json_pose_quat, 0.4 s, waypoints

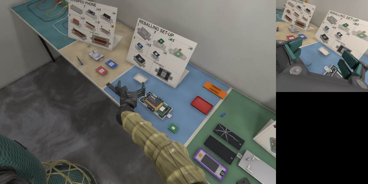R 708 -230 153, 87 42 -27, 43 -90 -2, 112. Base. Camera 250 -537 856, 50 29 -81, 49 -87 -1
{"arm": {"position": [0.708, -0.230, 0.153], "rotation": [0.140, -0.780, -0.170, -0.586], "gripper": 0.112}, "base": [0.000, 0.000, 0.000]}

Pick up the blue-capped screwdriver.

{"arm": {"position": [0.708, -0.231, 0.154]}, "base": [0.000, 0.000, 0.056]}
